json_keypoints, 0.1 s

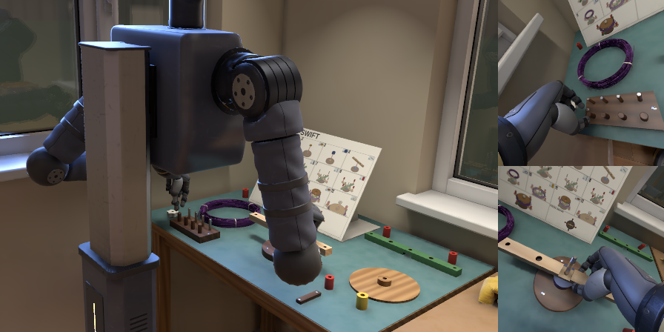R 409 0 70, -1 27 -96, 100 0 -1, 11, tips 15 29 124, 15 64 125, 7 45 62, -10 42 56, -22 42 51. L 268 356 73, 0 0 -100, -88 -47 0, 10, tips 15 -29 124, 15 -64 126, 6 -44 75, -10 -40 67, -21 -39 60. Base. Camera -588 -953 658, 63 73 -28, 76 -64 4
{"right": {"points": [410.1, -32.8, 184.9, 393.2, 0.1, 69.7, 424.0, 0.1, 69.3], "thumb": [15.0, 28.6, 124.3], "index": [15.1, 63.7, 125.1], "middle": [6.9, 45.1, 62.2], "ring": [-10.0, 42.4, 56.0], "little": [-21.9, 42.1, 50.7]}, "left": {"points": [267.8, 355.8, 193.3, 254.6, 348.9, 73.3, 280.7, 362.9, 73.3], "thumb": [15.1, -29.0, 124.1], "index": [15.5, -63.6, 125.8], "middle": [6.1, -43.7, 74.8], "ring": [-10.0, -40.3, 66.6], "little": [-21.2, -39.5, 59.8]}, "base": [0.0, 0.0, 0.000]}

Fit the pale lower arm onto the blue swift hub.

{"right": {"points": [410.2, -32.8, 179.8, 398.7, 0.2, 64.6, 418.7, 0.2, 64.3], "thumb": [17.2, 49.9, 117.5], "index": [18.3, 43.6, 117.6], "ring": [-10.4, 41.9, 56.7], "little": [-21.5, 42.1, 50.5]}, "left": {"points": [267.9, 355.9, 193.3, 254.7, 349.1, 73.3, 280.9, 363.1, 73.3], "thumb": [14.4, -29.2, 124.1], "index": [15.3, -64.2, 125.9], "middle": [6.0, -43.6, 74.9], "ring": [-10.8, -40.3, 66.2], "little": [-20.9, -39.5, 59.9]}}
